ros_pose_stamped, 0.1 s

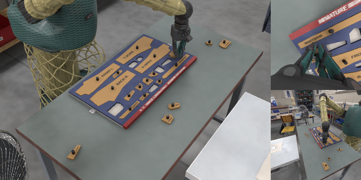R 692 82 37, 0 -1 -100, -73 -68 1, 11. Base. Camera 1214 -1047 996, -40 58 -71, 83 56 -1
pose: {position: {x: 0.6917, y: 0.0815, z: 0.0375}, orientation: {x: 0.918, y: -0.397, z: 0.000, w: 0.003}}
gripper: {position: 0.0107}
base: {forward: 0.0000, left: 0.0000, turn_left: 0.000}

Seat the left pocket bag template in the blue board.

pose: {position: {x: 0.6919, y: 0.0813, z: 0.0353}, orientation: {x: 0.918, y: -0.397, z: 0.000, w: 0.003}}
gripper: {position: 0.0000}
